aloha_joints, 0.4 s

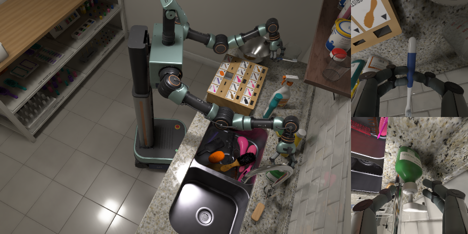R joints 65 20 48 -25 -101 -27, 653 -564 1040, 2 -57 -82, 100 3 0, 54, tips 0 -36 146, 12 35 146, -12 35 146. L joints 67 -4 60 13 -98 -130, 757 141 1102, 45 -27 -85, 70 70 15, 7, tips 0 14 129, 12 -10 130, -12 -9 130. Torso joints 687. Base. Camera 94 -1052 2193, 1 55 -84, 100 3 4
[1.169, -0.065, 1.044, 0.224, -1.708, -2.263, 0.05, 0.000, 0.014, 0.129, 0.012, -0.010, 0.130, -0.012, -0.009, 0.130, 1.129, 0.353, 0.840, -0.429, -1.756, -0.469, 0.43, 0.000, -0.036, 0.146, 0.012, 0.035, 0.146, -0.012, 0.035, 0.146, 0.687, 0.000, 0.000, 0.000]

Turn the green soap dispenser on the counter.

[1.170, -0.065, 1.043, 0.223, -1.708, -2.263, 0.00, 0.000, -0.001, 0.118, 0.012, 0.000, 0.126, -0.012, 0.001, 0.125, 1.130, 0.353, 0.839, -0.429, -1.755, -0.469, 0.36, 0.000, -0.031, 0.146, 0.012, 0.030, 0.146, -0.012, 0.030, 0.146, 0.687, 0.000, 0.000, 0.000]
